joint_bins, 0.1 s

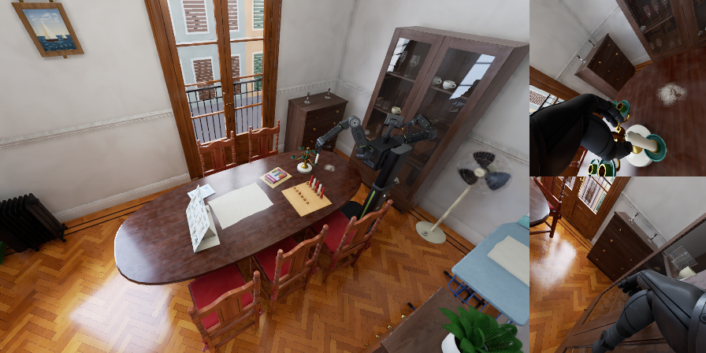R joints 59 134 -67 90 -43 61 133, 215 -645 342, 0 0 -100, 100 0 0, 81, tips 13 -10 103, 18 89 104, 3 90 105, -11 90 102, -24 88 86. L joints 154 9 129 113 -118 -65 -134, 392 408 306, 3 2 -100, -72 70 -1, 32, tips 12 -17 104, 20 -61 105, 5 -62 106, -8 -34 55, -18 -34 49. Torso joints 705. Base. Camera -795 1778 1497, 63 -41 -66, -52 -85 3

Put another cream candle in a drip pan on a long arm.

128 128 128 128 128 128 128 255 128 128 128 128 128 128 128 128 128 128 128 128 128 128 128 128 128 128 128 128 128 128 99 128 128 128 128 128 128 128 128 128 128 128 128 128 128 128 128 128 128 128
